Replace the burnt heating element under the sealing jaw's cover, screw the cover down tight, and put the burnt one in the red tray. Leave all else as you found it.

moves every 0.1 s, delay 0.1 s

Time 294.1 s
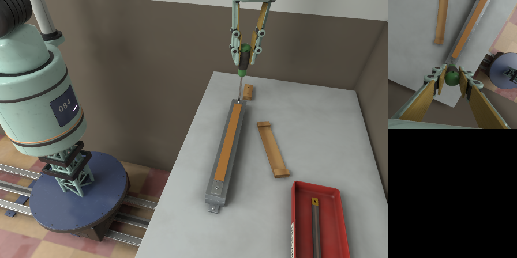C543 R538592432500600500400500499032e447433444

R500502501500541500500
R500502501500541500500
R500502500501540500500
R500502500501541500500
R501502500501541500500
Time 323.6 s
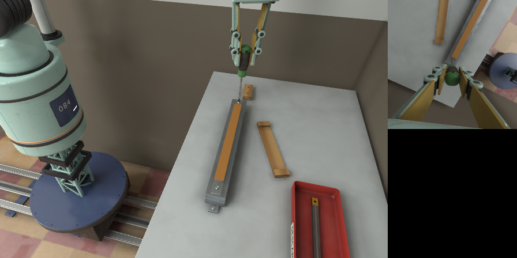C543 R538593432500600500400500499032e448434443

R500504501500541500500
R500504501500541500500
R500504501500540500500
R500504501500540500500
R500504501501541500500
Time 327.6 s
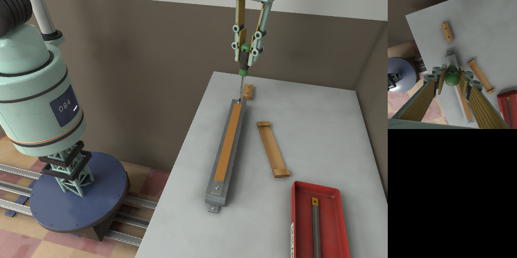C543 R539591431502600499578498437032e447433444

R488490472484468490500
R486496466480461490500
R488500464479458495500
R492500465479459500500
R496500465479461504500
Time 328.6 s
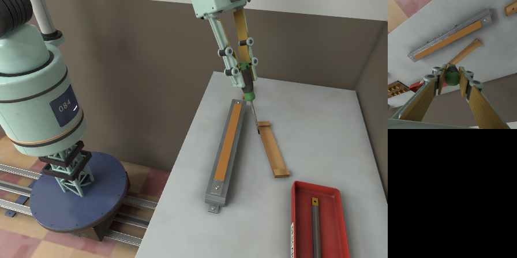C543 R532589396533588466573499568032e431423441

R496502461478464512500
R495502461478464513500
R494503461477464515500
R493503461477465516500
R492504462476465516500
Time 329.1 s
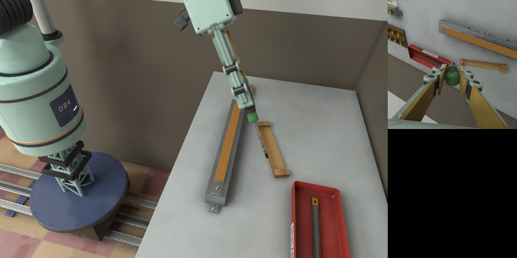C543 R530590377539582457512541590032e431425433

R490506463475464517500
R489507464473464518500
R485510466470465519500
R482513468467465519500
R479518469465468518500
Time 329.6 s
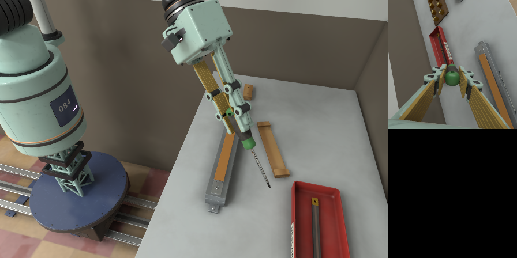C543 R524594358545573448445568548032e434428424

R477523470464473517500
R477524473466479514500
R478524475469484512500
R478524477472489511500
R479523479474492510500
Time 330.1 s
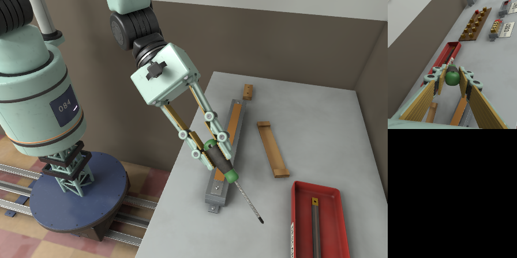C543 R512605344555551434421558480032e450443409

R481522481476495509500
R481522482477496508500
R483522484477497508500
R483523485478498508500
R484523485479499507500
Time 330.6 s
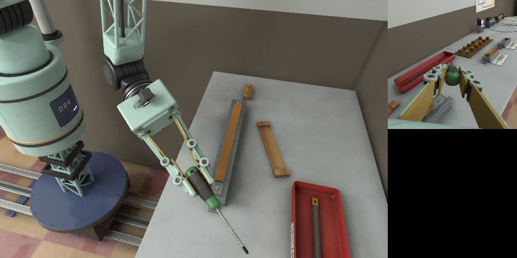C543 R502618335555530422417528452032e473476390

R485524485479500507500
R487526487480500506500
R488529489482501505500
R490531491485501504500
R494533494491501502500
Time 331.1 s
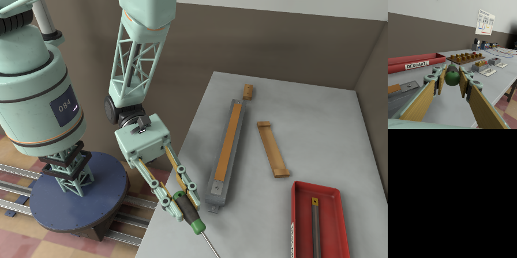C543 R496630329554512417416504446032e485505380

R497531498496501501500
R499524500
R500516500
R500509500
R500504500
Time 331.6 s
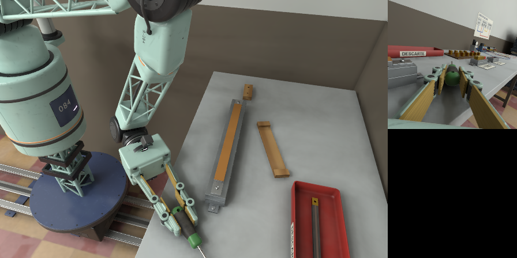C543 R495642328553507415415500447032e491527376

hold
hold
R500500500500500500515
hold
hold
hold
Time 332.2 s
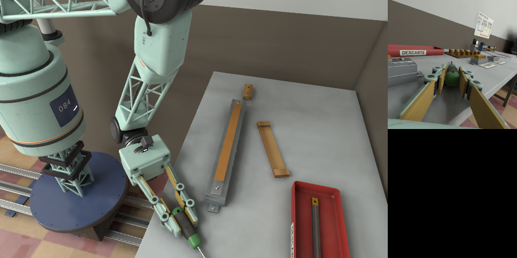C543 R495643328553508415415500447039e491528375

hold
hold
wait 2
R500496500501500501500
R499491501502500501500
R498481502505500503500
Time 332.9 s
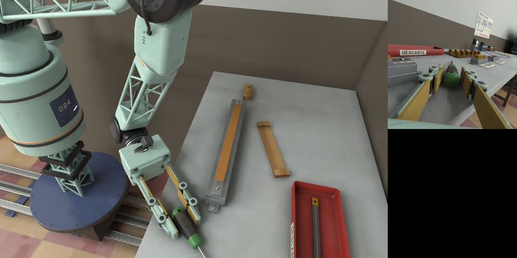C543 R495642328553508416415500447047e490527375

R498475503508500505500
R498471503509500506500
R498473504510500506500
R497474504510500506500
R496475505511500506500
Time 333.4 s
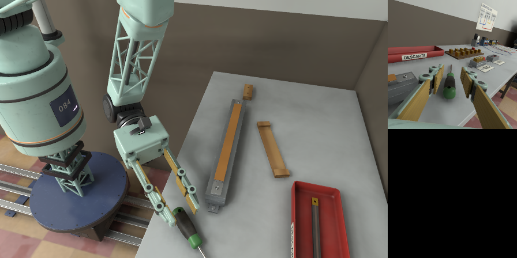C543 R494631329552522417415500447047e482500380

R496477505511500507500
R497476506511500507500
R497476506511500507500
R497476506511500506500
R497476505511500507500
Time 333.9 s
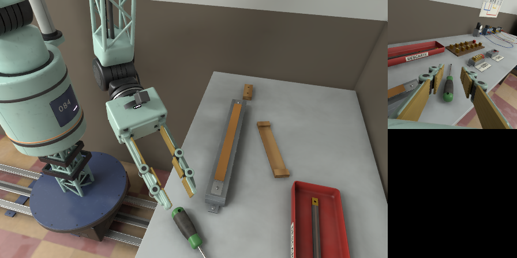C543 R492618332548541423415500447047e464466389

R497478505510500506500
R497483504509500505500
R498490502506499503500
hold
hold
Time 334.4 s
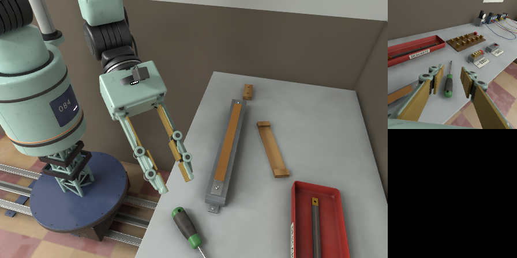C543 R491609334544556430415500447047e445444399

hold
R500500500
hold
hold
hold
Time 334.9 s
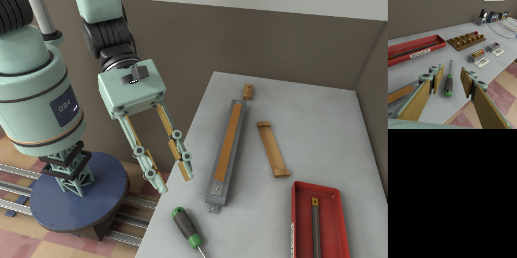C543 R491608334544556430416500446047e444443399

hold
hold
hold
hold
hold
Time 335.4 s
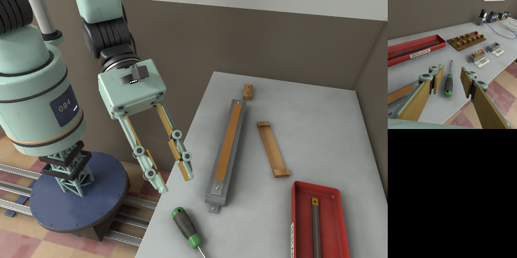C543 R491608334544556430416500446047e444443399

done
